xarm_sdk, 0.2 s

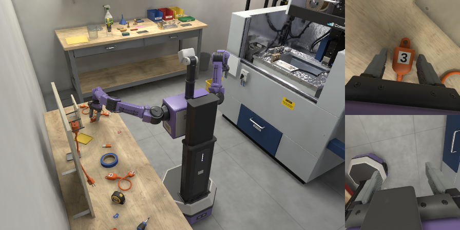R 415 -568 170, 0 0 -100, 0 -100 0, 94. L 531 571 26, -20 32 -93, 86 51 0, 62. Base. Camera -1183 806 1240, 71 -39 -59, -47 -88 2
right.set_servo_cartesian([415.4, -568.3, 170.5, 180.0, 0.0, 0.0])
right.set_gripper_position(850)
left.set_servo_cartesian([530.9, 571.2, 25.6, -179.9, -22.2, 120.8])
left.set_gripper_position(561)
base.move(0.0, 0.0, 0.0)

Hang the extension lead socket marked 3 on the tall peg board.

right.set_servo_cartesian([415.3, -568.5, 170.4, 180.0, 0.0, 0.0])
left.set_servo_cartesian([530.8, 572.0, 23.5, -180.1, -22.3, 120.8])
base.move(0.1, 0.0, 0.0)
